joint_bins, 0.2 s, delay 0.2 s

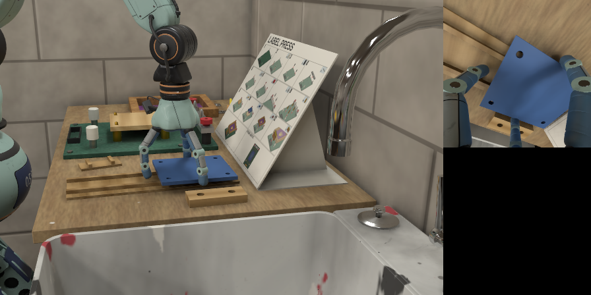R joints 25 26 114 7 32 -34, 386 -189 27, 0 0 -100, 100 6 0, 134, tips 0 -59 149, 74 37 145, -74 37 145. Torso joints 268. Base. Camera 266 -1184 391, 20 93 -30, 98 -21 1

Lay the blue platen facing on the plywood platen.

119 114 139 126 130 141 213 128 128 128 128 128 128 128 128 128 128 128 128 128
